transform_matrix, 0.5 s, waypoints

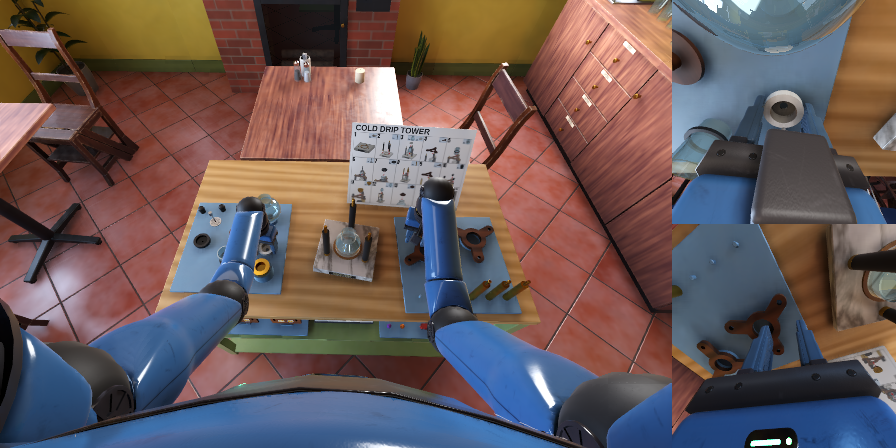R 557 -217 144, 0 0 -100, 25 97 0, 35. L 567 268 29, 0 1 -100, -16 -99 -1, 53. Base. Head 3 57. Camera 100 3 917, 54 3 -84, 5 -100 0
right matrix: -0.968 0.250 -0.001 0.557 0.250 0.968 -0.001 -0.217 0.001 -0.001 -1.000 0.144; gripper: 0.035
left matrix: 0.988 -0.156 0.002 0.567 -0.156 -0.988 0.008 0.268 0.001 -0.009 -1.000 0.029; gripper: 0.053
base: 0.000 0.000 0.000
head: 0.051 0.996

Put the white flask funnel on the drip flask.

left matrix: 0.988 -0.156 0.003 0.571 -0.156 -0.988 0.008 0.259 0.002 -0.008 -1.000 0.064; gripper: 0.043
base: 0.000 0.001 -0.001
head: 0.049 0.996
